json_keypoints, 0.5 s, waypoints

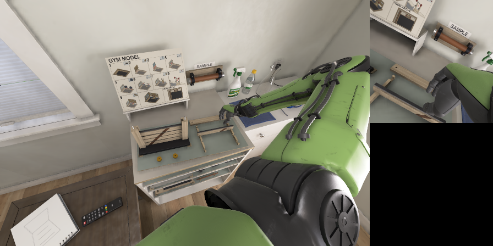R 415 -505 133, 3 12 -99, 94 -34 -1, 23, tips 15 28 125, 23 66 126, 6 66 125, -10 40 66. Base. Head -33 52. Camera 113 -42 750, 52 -34 -79, -55 -84 0
{"arm": {"points": [410.9, -520.2, 252.1, 395.1, -498.3, 133.2, 435.1, -512.7, 132.8], "thumb": [15.2, 28.1, 124.8], "index": [23.3, 65.6, 125.9], "middle": [6.1, 65.6, 125.2], "ring": [-10.0, 40.4, 65.8]}, "base": [0.0, 0.0, 0.000], "head": [-0.577, 0.906]}

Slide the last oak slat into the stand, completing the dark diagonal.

{"arm": {"points": [412.8, -520.0, 158.7, 397.8, -498.0, 39.8, 438.1, -512.4, 39.7], "thumb": [15.3, 27.8, 124.9], "middle": [6.1, 65.8, 125.5], "ring": [-10.0, 40.1, 65.8]}}
